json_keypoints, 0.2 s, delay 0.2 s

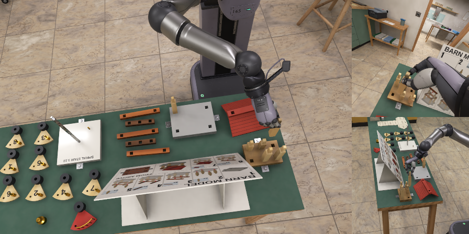R 622 -9 206, 8 50 -86, 99 -16 0, 1, tips 13 30 105, 13 48 106, 5 38 52, -9 36 47. Base. Camera 930 -272 958, -44 -3 -90, 11 99 -9
{"arm": {"points": [611.5, -69.3, 309.4, 611.4, -7.3, 206.2, 631.7, -10.7, 206.2], "thumb": [12.7, 29.8, 104.5], "index": [13.3, 47.9, 105.6], "middle": [5.3, 38.2, 52.3], "ring": [-8.6, 35.9, 46.8]}, "base": [0.0, 0.0, 0.000]}

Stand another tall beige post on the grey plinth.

{"arm": {"points": [570.0, -132.2, 316.4, 590.4, -73.6, 213.1, 608.4, -83.6, 213.1], "thumb": [13.7, 38.2, 102.3], "index": [14.5, 40.5, 102.0], "middle": [5.3, 38.2, 52.2], "ring": [-8.6, 36.0, 46.8]}, "base": [-0.1, -0.1, 0.000]}
